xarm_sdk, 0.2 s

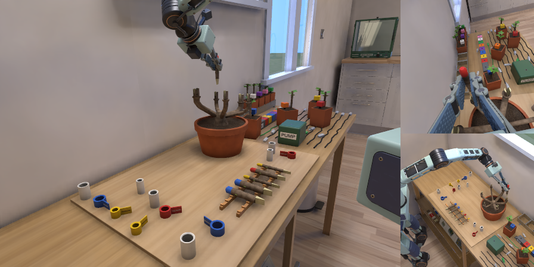R 772 -22 305, 48 -68 -55, -82 -58 0, 12. Camera -50 416 376, 86 -38 -33, -42 -91 -4
arm.set_servo_cartesian([772.3, -22.4, 304.9, -179.9, -56.4, -54.9])
arm.set_gripper_position(75)

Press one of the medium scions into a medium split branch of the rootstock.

arm.set_servo_cartesian([777.9, -20.1, 289.9, -180.0, -56.4, -54.9])
arm.set_gripper_position(2)
